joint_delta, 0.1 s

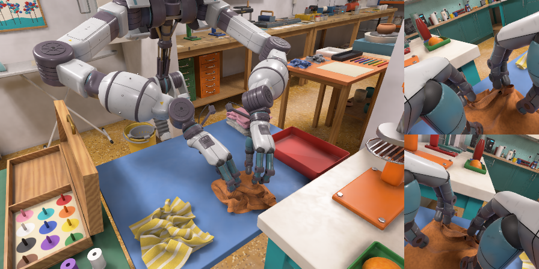R joints 94 53 -94 96 27 -39 88, 843 -246 66, 24 23 -94, 97 -16 21, 42, tips 21 27 153, 30 89 155, 6 89 155. L joints 88 17 -82 75 37 -40 59, 867 -164 62, 10 -31 -95, -93 30 -20, 42, tips 21 -27 153, 30 -89 155, 6 -90 155. Torso joints 486. Base. Camera 1302 -621 585, -73 46 -51, 55 83 -5

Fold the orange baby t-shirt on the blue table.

R494493507484485506507500t500501500i500500500m500500500 L502492497480491517507501t500500500i500500500m500500500
